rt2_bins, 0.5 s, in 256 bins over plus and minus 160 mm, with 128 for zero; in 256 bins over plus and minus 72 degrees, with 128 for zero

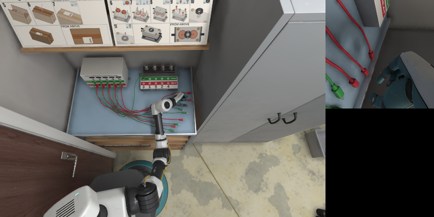R 524 -503 964, -27 -69 -68, 93 -36 0, 11, tips 15 29 124, 15 65 125, 6 44 74, -10 40 66, -21 39 59. Base. Camera 99 -282 2094, 34 -5 -94, -19 -98 -1

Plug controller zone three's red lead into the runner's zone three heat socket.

0 127 127 91 128 128 128 228 128 128 128 128 128 128 128 128 128 128 128 128 128 128 128 128 128 128
